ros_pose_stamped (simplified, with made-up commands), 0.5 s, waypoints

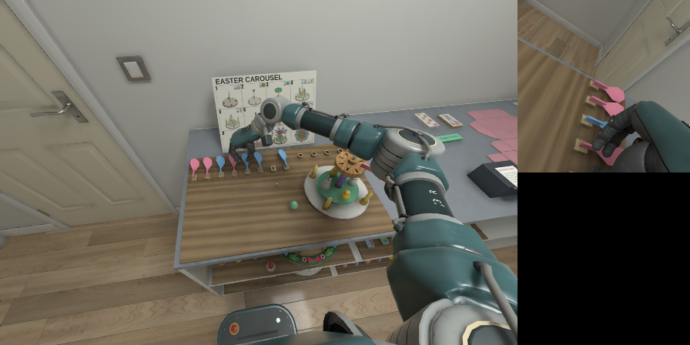R 598 -30 108, -1 0 -100, 24 97 0, 16, tips 15 31 125, 23 62 126, 6 62 126, -10 40 66, -21 39 59. Base. Camera 130 -15 617, 61 -9 -79, -15 -99 0
pose: {position: {x: 0.5977, y: -0.0296, z: 0.1075}, orientation: {x: -0.123, y: -0.992, z: -0.001, w: 0.003}}
gripper: {position: 0.0160}
thumb: {thumb_x: 0.0148, thumb_y: 0.0313, thumb_z: 0.1248}
index: {index_x: 0.0234, index_y: 0.0622, index_z: 0.1256}
middle: {middle_x: 0.0062, middle_y: 0.0624, middle_z: 0.1256}
ring: {ring_x: -0.0099, ring_y: 0.0403, ring_z: 0.0658}
little: {little_x: -0.0210, little_y: 0.0394, little_z: 0.0594}
base: {forward: 0.0000, left: 0.0000, turn_left: 0.000}

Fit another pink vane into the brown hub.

pose: {position: {x: 0.6139, y: 0.0104, z: 0.0755}, orientation: {x: -0.001, y: -1.000, z: 0.002, w: -0.001}}
gripper: {position: 0.0164}
thumb: {thumb_x: 0.0148, thumb_y: 0.0318, thumb_z: 0.1248}
index: {index_x: 0.0234, index_y: 0.0629, index_z: 0.1257}
ring: {ring_x: -0.0100, ring_y: 0.0403, ring_z: 0.0659}
little: {little_x: -0.0216, little_y: 0.0397, little_z: 0.0586}
base: {forward: -0.0002, left: 0.0000, turn_left: 0.000}
